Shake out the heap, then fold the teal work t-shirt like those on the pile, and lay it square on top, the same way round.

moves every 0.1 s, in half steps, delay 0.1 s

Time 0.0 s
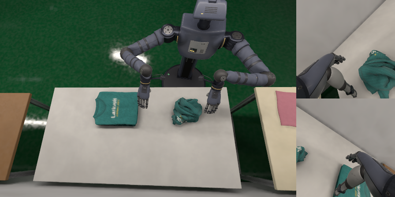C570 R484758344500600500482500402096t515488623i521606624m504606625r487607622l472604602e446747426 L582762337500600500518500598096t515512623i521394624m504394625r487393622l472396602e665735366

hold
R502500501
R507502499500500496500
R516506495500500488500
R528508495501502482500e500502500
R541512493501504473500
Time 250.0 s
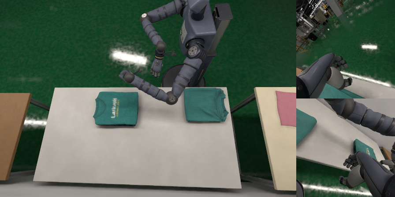C570 R502790410500600500468500405037t515521624i521572625m504573625r487573622l473575609e480751508 L442789401500600500557500418036t515479624i521428626m504428625r488427622l473425609e522764348

L501500498 B500500488
R503500499 L502500497
B505500500
B515500501
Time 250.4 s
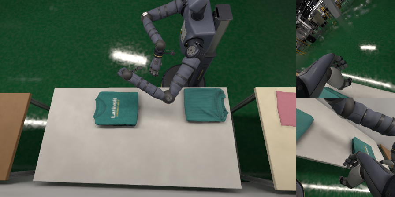C570 R501789412500600500466500406037t515521624i521572625m504573625r487573622l473575609e480751510 L440789403500600500555500416036t515479624i521428626m504428625r488427622l473425609e519764349

B526500500
R491502500 B535500500
B544500500
B551500500
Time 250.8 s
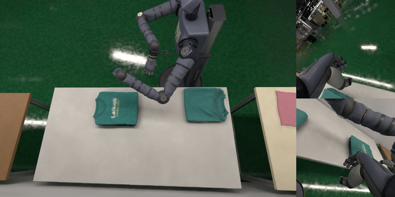C570 R486789411500600500465500406037t515521624i521572625m504573625r487573622l473575609e466751510 L426789403500600500555500416036t515479624i521428626m504428625r488427622l473425609e504764349

B557500500
B562500500
B566500500
B567500500
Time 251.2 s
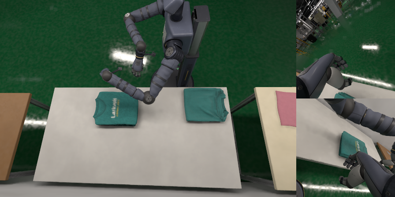C570 R456789411500600500466500406037t515521624i521572625m504573625r487573622l473575609e439751509 L395790402500600500555500416036t515479624i521428626m504428625r488427622l473425609e478764348

B567500500
B565500500
B561500500
B555500500
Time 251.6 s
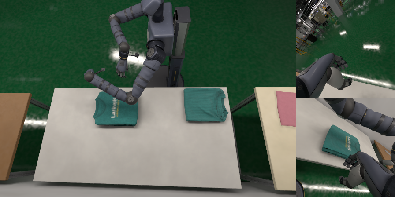C570 R428790410501600500466500406037t515521624i521572625m504573625r487573622l473575609e411751508 L367790401500600500555500416036t515479624i521428626m504428625r488427622l473425609e449764348

L502498501 B548500500
B540500500
B531500500
B521500500
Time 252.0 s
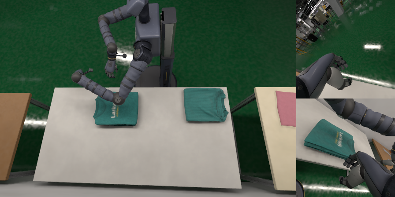C570 R411790409501600500466500406037t515521624i521572625m504573625r487573622l473575609e392751508 L351790401500600500555500416036t515479624i521428626m504428625r488427622l473425609e431764347

B511500500
B503500502
B500500507
B499500514
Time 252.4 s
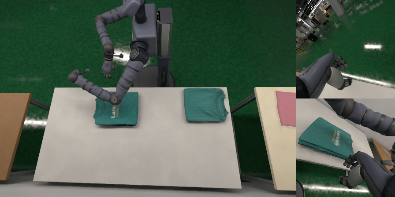C570 R411789409500600500467500406037t515521624i521572625m504573625r487573622l473575609e389751507 L351789399500600500556500417036t515479624i521428626m504428625r488427622l473425609e429764347

B500500521
L499502497 B500500528
B500500535
R503500499 B500500541
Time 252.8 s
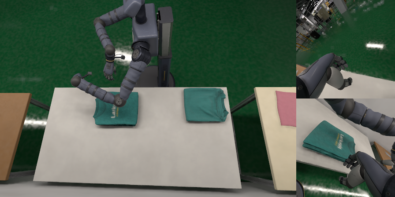C570 R416790402500600500476500403037t515521624i521572625m504573625r487573622l473575609e386751499 L357790387500600500563500423036t515479624i521428626m504428625r488427622l473425609e439764342

L503498499 B500500546
B500500552
L501500498 B500500558
B500500563
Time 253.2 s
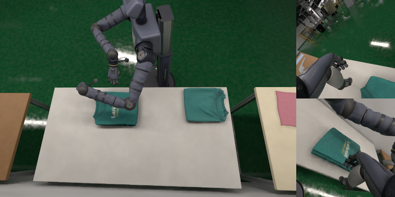C570 R428790391500600500492500400037t515521624i521572625m504573625r487573622l473575609e382751483 L372790366500600500575500434036t515479624i521428626m504428625r488427622l473425609e459764336

R503498499 B500500566
B500500570
B500500574
R500500500 B500500578
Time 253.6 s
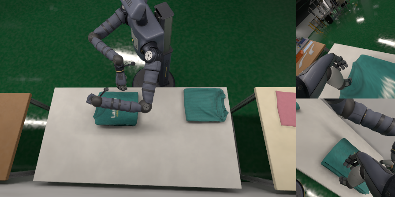C570 R446789380500600500514500401037t515521624i521572625m504573625r487573622l473575609e381751460 L396790343500600500588500452036t515479624i521428626m504428625r488427622l473425609e487764333

B500500580
R502500501500498500500 L503500499 B500500582
B500500583
B500500584
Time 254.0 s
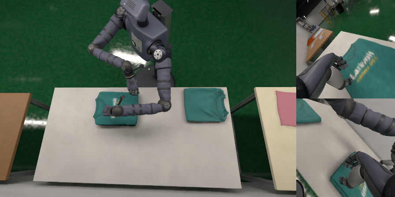C570 R466790373500600500536500407037t515521624i521572625m504573625r487573622l473575609e386751434 L426790326500600500596500472036t515479624i521428626m504428625r488427622l473425609e520764337

B500500584
B500500584
B500500583
B500500582
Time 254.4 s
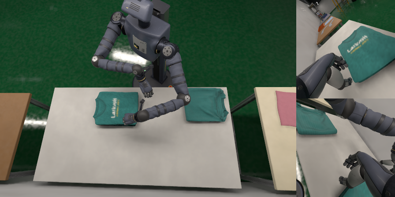C570 R490790370500600500558500419037t515521624i521572625m504573625r487573622l473575609e397751409 L463790315500600500600500497036t515479624i521428626m504428625r488427622l473425609e552764350

B500500579
B500500577
B500500573
B500500570
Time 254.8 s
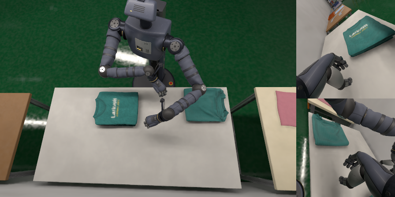C570 R515790374500600500577500436037t515521624i521572625m504573625r487573622l473575609e413751390 L503790314500600500597500523036t515479624i521428626m504428625r488427622l473425609e577764368

L497498501 B500500565
B500500561
B500500556
B500500550
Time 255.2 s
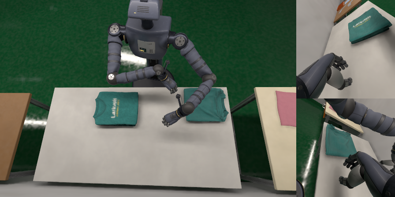C570 R530789380500600500587500450037t515521624i521572625m504573625r487573622l473575609e429751377 L527789318500600500592500539036t515479624i521428626m504428625r488427622l473425609e594764386

R498500499 B500500544
L497500501 B500500538
B500500532
B500500526
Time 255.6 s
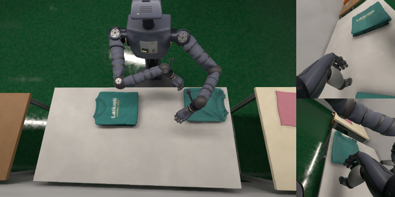C570 R540790386500600500592500462037t515521624i521572625m504573625r487573622l473575609e440751371 L546790325500600500586500550036t515479624i521428626m504428625r488427622l473425609e603764400

L498500499 B500500519
R498500499500502500500 B500500512
hold
hold
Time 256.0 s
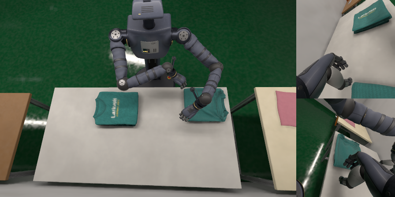C570 R543790387500600500593500464037t515521624i521572625m504573625r487573622l473575609e444751369 L550790326500600500585500553036t515479624i521428626m504428625r488427622l473425609e605764404

hold
R512506495t500497500i500503500m500503500r500504500l500503500 L508506498500504500500t500503500i500497500m500496500r500497500l500497500 B500500500
R526514490500498500500 L516514495500508500500
R538524485500496500500l500503500 L525524493500512500500i500497500l500497500
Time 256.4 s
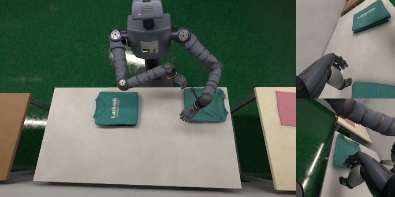C570 R546792386500600501594500465041t515519624i521575625m504575625r487576622l473577609e446751369 L552792326500600500587500549041t515481624i521425626m504424625r488424622l473423609e605764404

R547530483500496500500m500501500 L530532492500516500500r500499500
R544536483498496499500 L527538492500518500500
R537540487498496499500 L525540493500516500500
R529544489498496499500 L519542495500516500500
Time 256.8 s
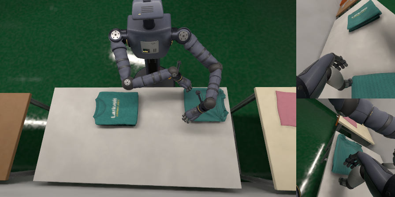C570 R555799383500600500594500467042t515518624i521575625m504576625r487576622l473578610e453755372 L558799324500600500592500540042t515482624i521424626m504424625r488424622l473422609e604766404

R525546493 L514546496500514500500
R519550495501498498500 L511552497500510500500
R515552497e509546521 L510552499500506500500
R508546498e504546521 L504544500498504499500
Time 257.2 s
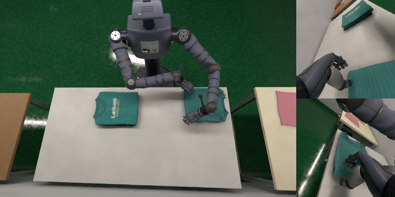C570 R559811381500600501595500469042t515518624i521575625m504576625r487576622l473578610e456762375 L561811324500600500595500531042t515482624i521424626m504424625r488424622l473422609e602769404

R503534499 L502534501
R500518500 L500518500500502500500
hold
hold
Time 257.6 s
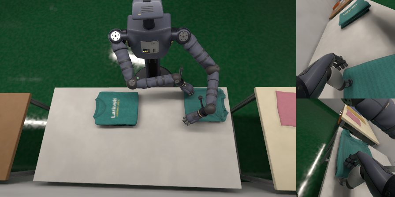C570 R560815381500600500595500469042t515518624i521575625m504576625r487576622l473578610e456765377 L561814323500600500595500530042t515482624i521424626m504424625r488424622l473422609e601771404

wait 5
R500502500 L502502501
R500506500 L502506501
R500510500 L500510500
R500510500 L500510500
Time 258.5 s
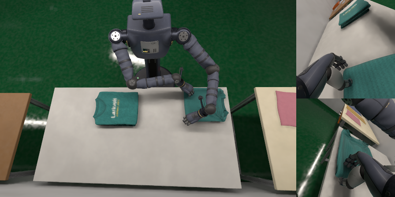C570 R560815381500600500595500469042t515518624i521575625m504576625r487576622l473578610e456766377 L561815324500600500595500530042t515482624i521424626m504424625r488424622l473422609e601771404

R500512500e501518510 L499512502
R500512500499500502500e500522512 L499512502
R499512502e500520512 L500512500
R500510500e500516509 L500510500
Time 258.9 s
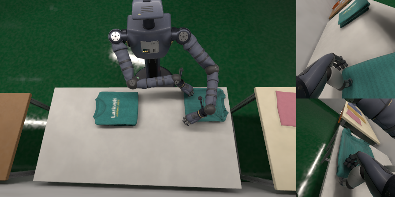C570 R560818381500600500595500469042t515518624i521575625m504576625r487576622l473578610e457770380 L561818324500600500595500530042t515482624i521424626m504424625r488424622l473422609e600772404

R500512500 L500510500
R500512500 L500512500501500498500t500501500
R500512500 L500512500
R500514500i500501501 L500514500t500501500
